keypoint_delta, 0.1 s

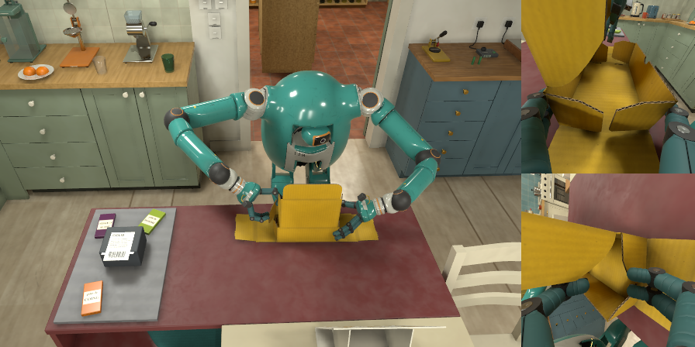R 52 1024 1012, 79 60 -15, -62 76 -20, 44, tips 0 -31 130, 12 30 131, -12 30 131. L 265 1068 1019, -93 38 -1, -1 -1 100, 126, tips 0 81 143, 12 -78 145, -12 -80 144. Base. Camera 1113, 0 64 76, 100 0 0

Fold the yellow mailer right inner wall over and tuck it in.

R493496501494513500489509503t500500500i500500500m500500500 L500500500500500500500500500t500496502i500505502m500501501
